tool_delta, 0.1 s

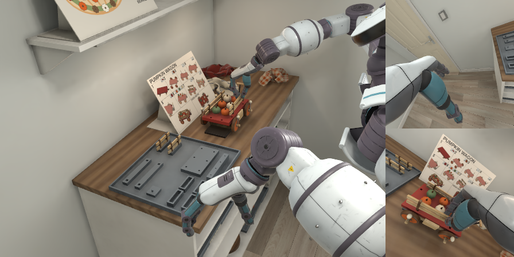R 185 743 1470, 0 100 0, -88 0 48, 1, tips 22 46 153, 34 66 155, 10 68 154. L 28 628 575, -1 100 0, 100 1 8, 119, tips 21 14 152, 30 -130 154, 6 -130 154. Base. Camera 897, -3 53 85, 100 6 0

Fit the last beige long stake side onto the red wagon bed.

R500501507500500500499t503517494i498491497m499493496 L500500500 B500500500
